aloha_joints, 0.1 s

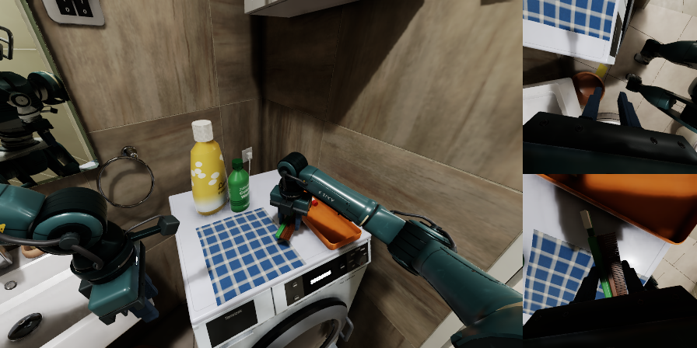R joints 56 34 -48 82 -127 104 77, 543 -255 916, 6 -6 -100, -70 -71 0, 41. L joints 130 29 -133 124 -68 48 -8, 361 98 997, 3 -14 -99, -99 -13 -1, 30. Torso joints 419. Base. Camera 115 -27 1371, 82 -26 -51, -30 -95 0
[2.275, 0.508, -2.319, 2.166, -1.182, 0.841, -0.137, 0.27, 0.974, 0.591, -0.834, 1.438, -2.214, 1.814, 1.346, 0.38, 0.419, 0.000, 0.000, 0.000]

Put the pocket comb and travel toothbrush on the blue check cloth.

[2.276, 0.509, -2.318, 2.166, -1.180, 0.842, -0.138, 0.27, 1.053, 0.481, -0.964, 1.398, -2.174, 1.830, 1.849, 0.35, 0.419, 0.000, 0.000, 0.000]
